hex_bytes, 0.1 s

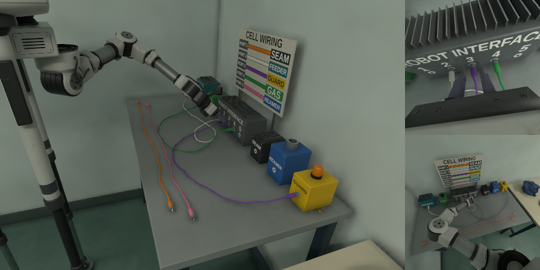R 107 509 1111, 66 71 24, 34 -1 -94, 32. Base. Camera 583, 1 48 88, 100 -3 0

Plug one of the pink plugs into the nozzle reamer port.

7B586D72C7B0800850B66800800800
